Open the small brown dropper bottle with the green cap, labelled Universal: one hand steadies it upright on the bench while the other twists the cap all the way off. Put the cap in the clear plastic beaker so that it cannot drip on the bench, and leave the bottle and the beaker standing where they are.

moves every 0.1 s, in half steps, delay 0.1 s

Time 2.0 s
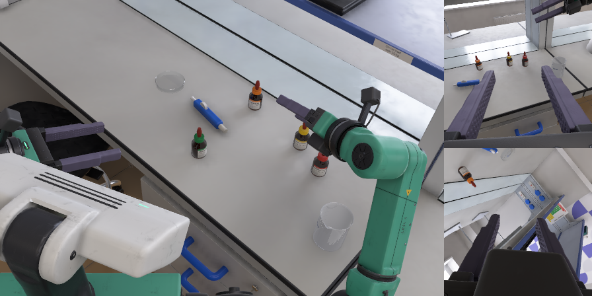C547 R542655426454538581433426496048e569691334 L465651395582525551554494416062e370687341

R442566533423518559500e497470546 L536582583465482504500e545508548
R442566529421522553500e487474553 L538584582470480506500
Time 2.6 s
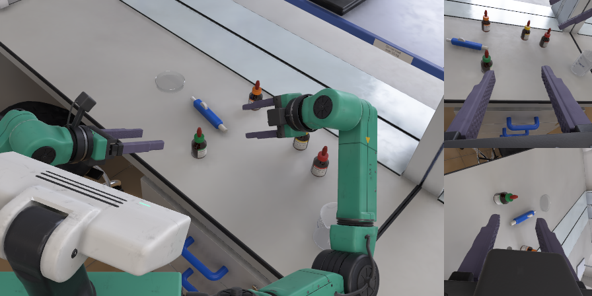C547 R524677437444568548488436576048e566682350 L478679423571544555569471434062e384690355

R448564516426548501500 L536594577498480505500
R450562514430554489500 L536594572505482507500
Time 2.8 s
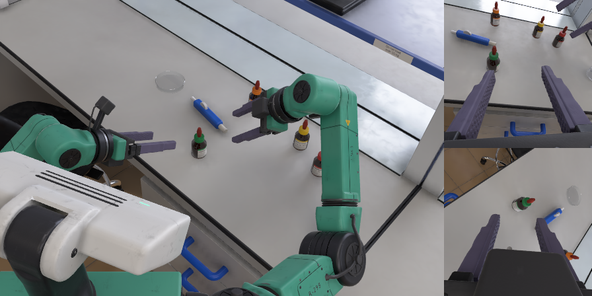C547 R519684439448578535503461592048e561679358 L482689432566547559574470440062e389692358

R453558512438556480500 L533590569510484511500
R458554508446558473500 L528586562515488514500
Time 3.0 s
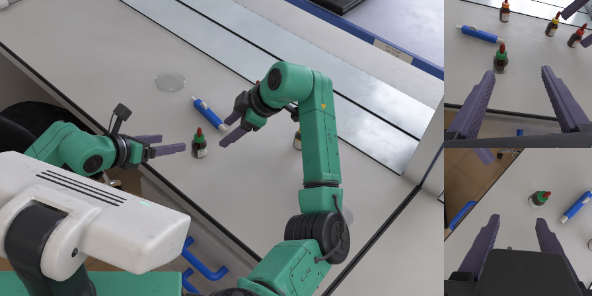C547 R513691441459588522521485597048e555676365 L486699440561548563579474444062e395694359

R463546504458554470500 L525576553518492515500
R469538502470548468500 L522566543518494515500
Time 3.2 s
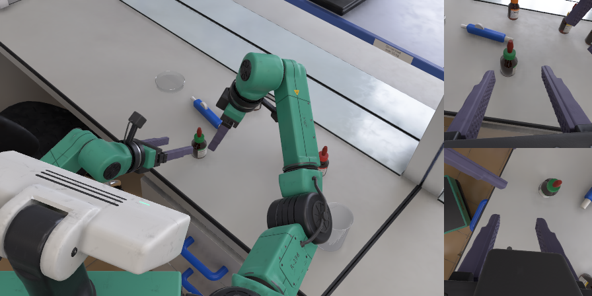C547 R509697442473595512540500592048e547672371 L489708447556547568582481446062e400696360

R477530500479540469500 L518550532518496515500
R483522495486532473500 L512540523515498514500
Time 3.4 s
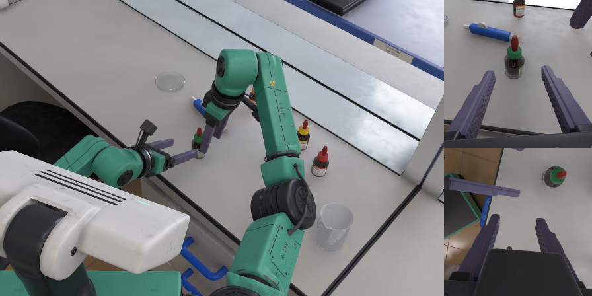C547 R506701442486599505555504583048e540668375 L492715452552546572584490446062e405697361

R488516496493522479500 L510528516512500511500
R490510497495516487500 L506520511509500507500
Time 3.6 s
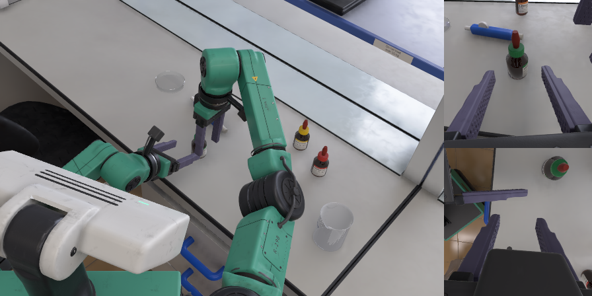C547 R505704442495600501564502577048e534666377 L493719454550545574584496446062e408697362

R494504496497508492500
hold
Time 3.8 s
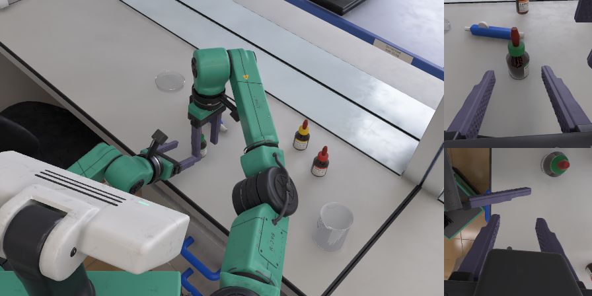C547 R504705442499600500568501573048e532665378 L493721456549544576584500446062e410698362

hold
hold
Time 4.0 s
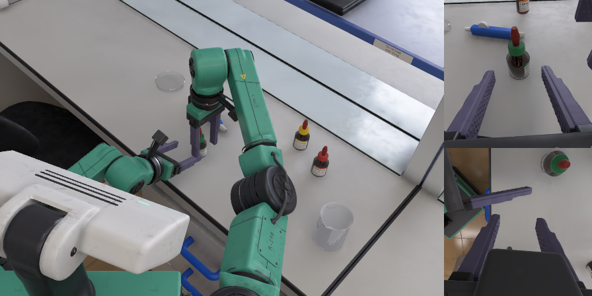C547 R504705442500600500568500573048e531665378 L493721456549544576584500446062e410698362

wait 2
R499498496
hold
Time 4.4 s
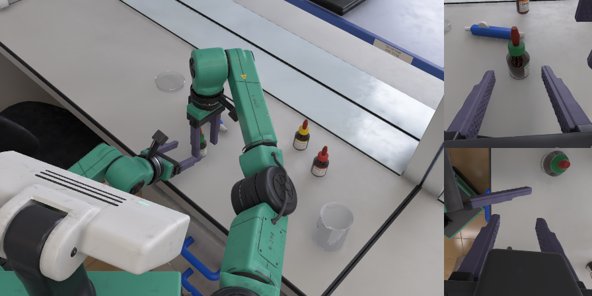C547 R504705442500600500568500574048e531665378 L493721456548544576584500446062e410698362

R498498494
hold
hold
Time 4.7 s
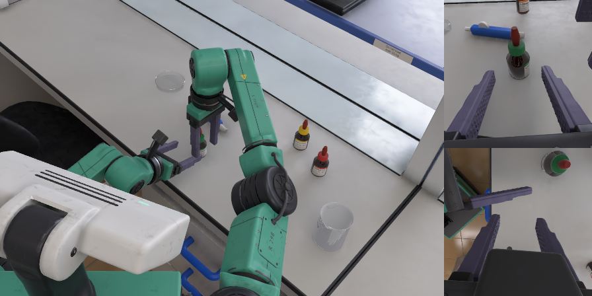C547 R504705442500600500568500574048e531665378 L493721456549544576584500446062e410698362

hold
L503506503
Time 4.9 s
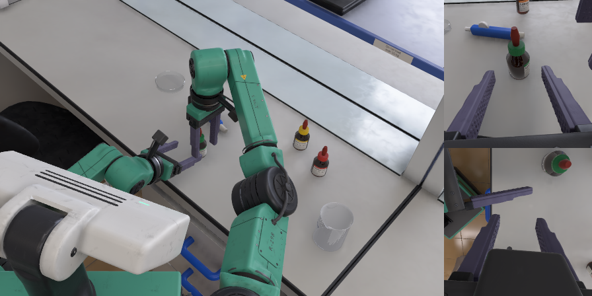C547 R504705442500600500568500574048e531665378 L493721455549544576584500446062e410698362

L508518512
L516524522
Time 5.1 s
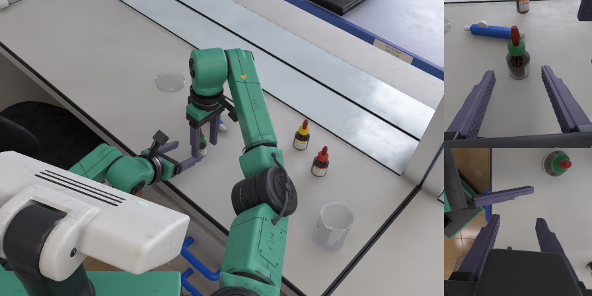C547 R504705442500600500568500574048e531665378 L494722456549544576584500446062e410698362

R501498497 L521528531
L525524534
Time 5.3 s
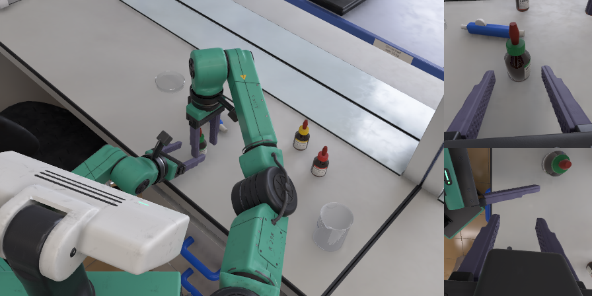C547 R504705442500600500568500574048e531665378 L496726460549544575584500446062e414697363

L522520532502500499492
L518514526
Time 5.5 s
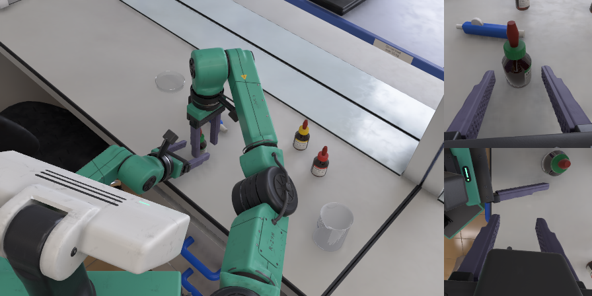C547 R504705442500600500568500574048e531665378 L499728464549544575584500446062e419694365

L514510521
L509506514
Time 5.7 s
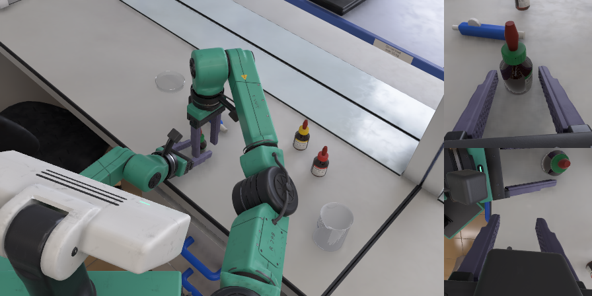C547 R504705442500600500568500574048e531665378 L501730467549544576584500446054e424692366

L505502507
hold
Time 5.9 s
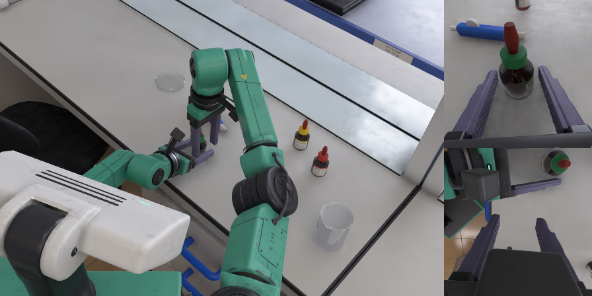C547 R504705442500600500568500574048e531665378 L502731468549544576584500446054e428689367

hold
hold
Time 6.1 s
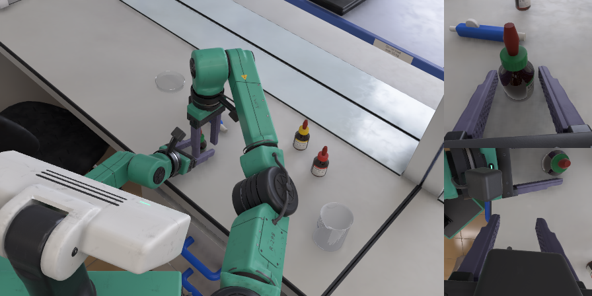C547 R504705442500600500568500574048e531665378 L502731469549543576584500446054e430689367

L498498494500500500460
L498498494500500500460
L499496496500500500460
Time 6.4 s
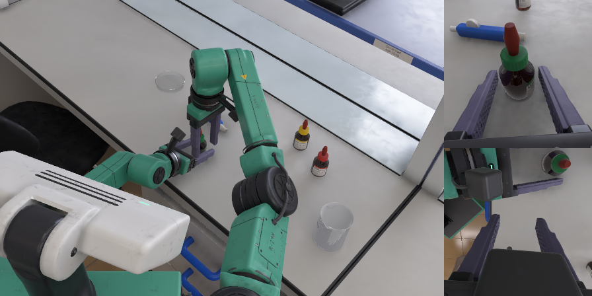C547 R504705442500600500568500574048e531665378 L502731469549544576584500446054e430689367

L498496494500500500490
L498496494500498500490
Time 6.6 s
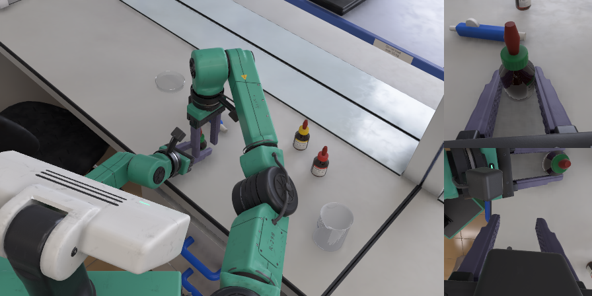C547 R504705442500600500568500574048e531665378 L502732469549544576584500446038e430688367

L496496495500498500490
hold
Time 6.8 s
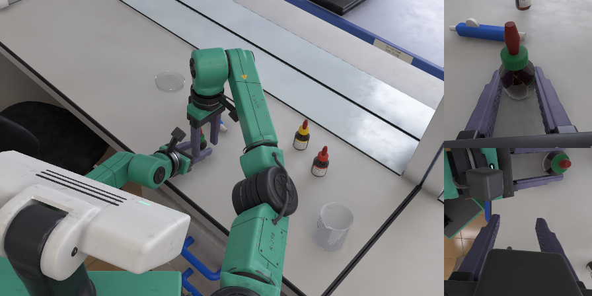C547 R504705442500600500568500574048e531665378 L502732469548544576584500446038e430688367

hold
hold
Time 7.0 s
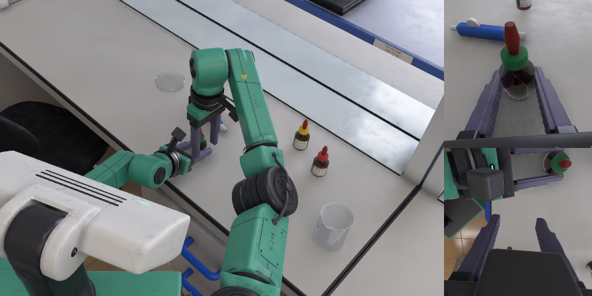C547 R504705442500600500568500574048e531665378 L502732469548544576584500446038e430688367

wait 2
L498490488500504500500
L496484478500508500500
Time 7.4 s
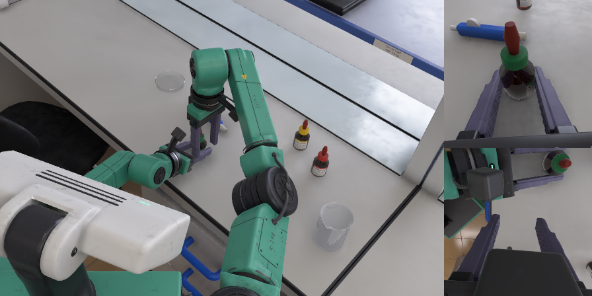C547 R504705442500600500568500574048e531665378 L502732469548544576584500446038e430688367

L497482463500512500500
L500484447500516500500
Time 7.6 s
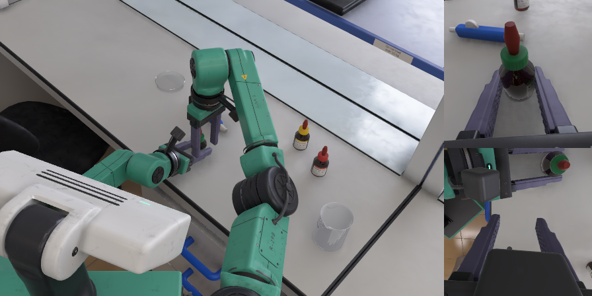C547 R504705442500600500568500574048e531665378 L502730468550544575583500444038e427689367

L505488437500518500500
L510494433499518498500
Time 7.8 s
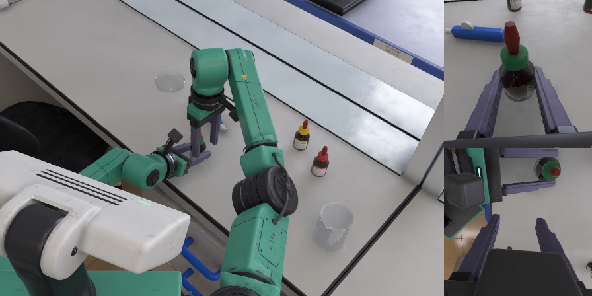C547 R504705442500600500568500574048e531665378 L502729463554544572580501440038e421692366

L513500436499514498500
L515504442500512500500
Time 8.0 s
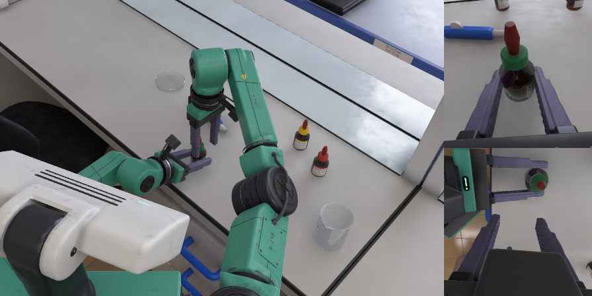C547 R504705442500600500568500574048e531665378 L503728456558544568576500435038e416695364

L515508452500508500500
L515510463500506500500
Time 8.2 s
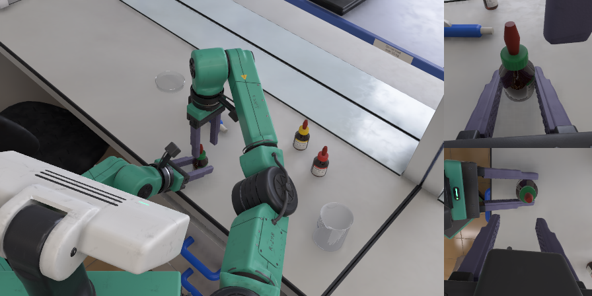C547 R504705442500600500568500574048e531665378 L505729450561544566573500432038e414697363

L510508475
L507506483
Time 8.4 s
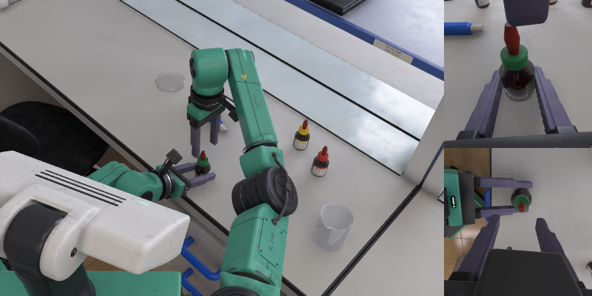C547 R504705442500600500568500574048e531665378 L506730447563544565572500430038e413698362

L503502490
hold
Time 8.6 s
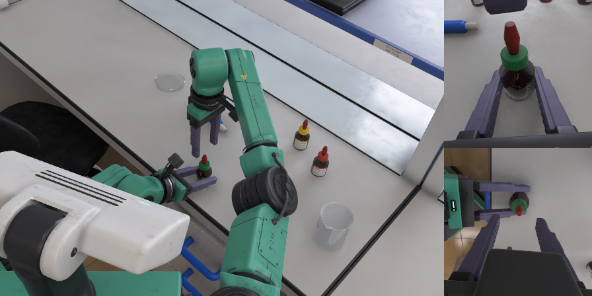C547 R504705442500600500568500574048e531665378 L507731445563544564571500430038e413699361

hold
R499508496
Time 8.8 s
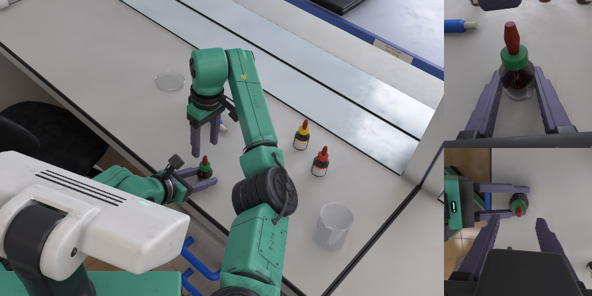C547 R504705442500600500568500574048e531665378 L507732445563544564571500430038e413699361

R501518497
R501530497
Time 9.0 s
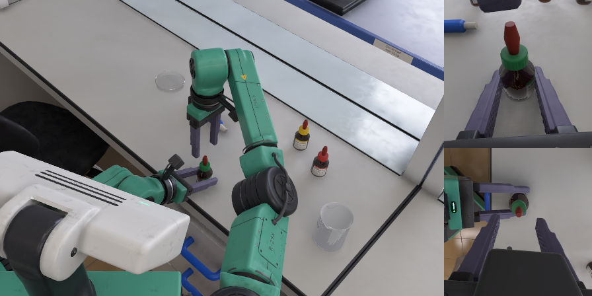C547 R504705442500600500568500574048e531665378 L507732445563544564571500430038e413699361

R501540497
R499544498
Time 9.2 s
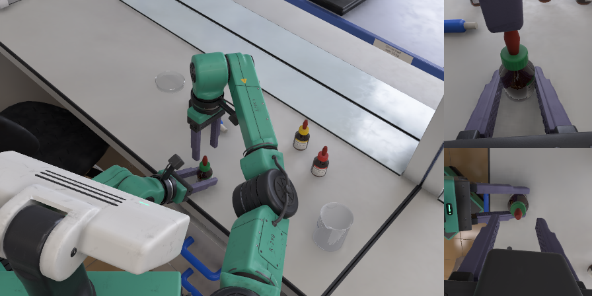C547 R504709442500600500568500574048e532667377 L507732445563544564571500430038e413699361

R499542496500500500490
R499534496
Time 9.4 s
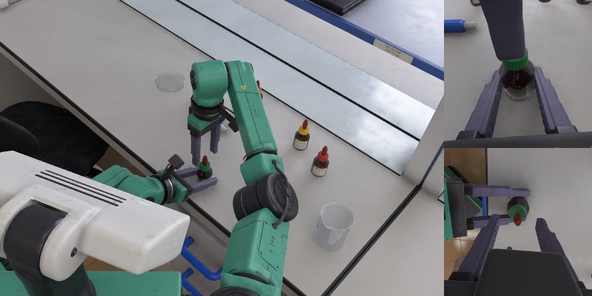C547 R504714442500600500568500574048e532669377 L507732445563544564571500430038e413699361

R501526496
R499516498
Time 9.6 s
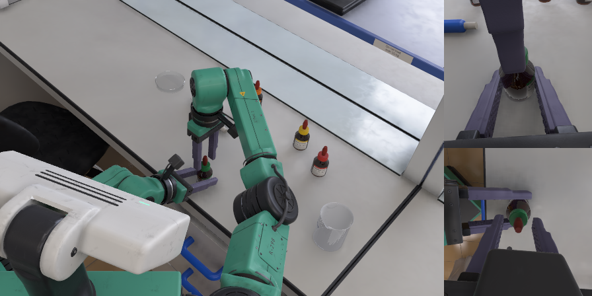C547 R504718442500600499568500574038e532671377 L507732445563544564571500430038e413699361

R499510496
R499504496
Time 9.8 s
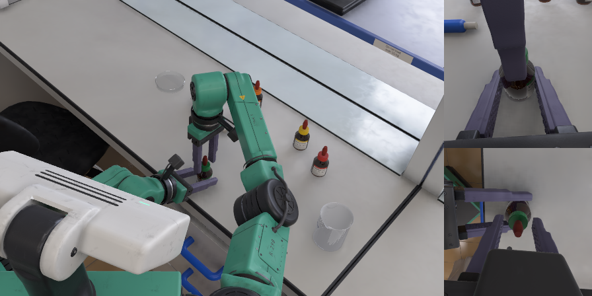C547 R504720442500600500568500573038e532672376 L507732445563544564571500430038e413699361

hold
hold
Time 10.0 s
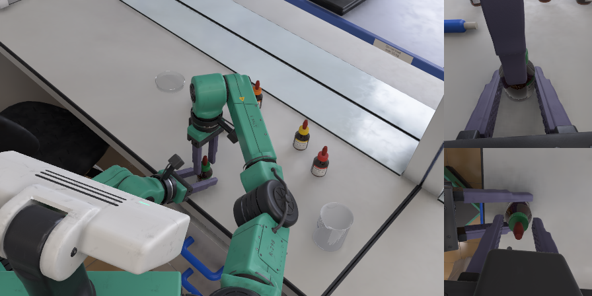C547 R504721442500600500568500574038e533673376 L507732445563544564571500430038e413699361

R499498498500500500462
hold
hold
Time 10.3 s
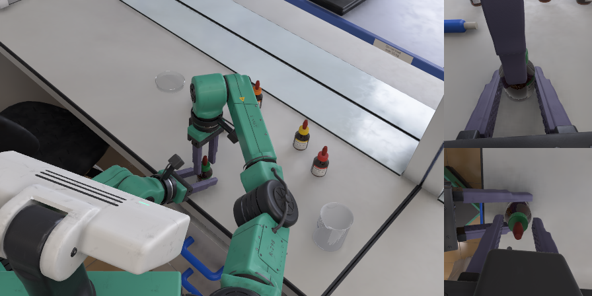C547 R504721442500600500568500574038e532673376 L507732445563544564571500430038e413699361

R499498496
hold
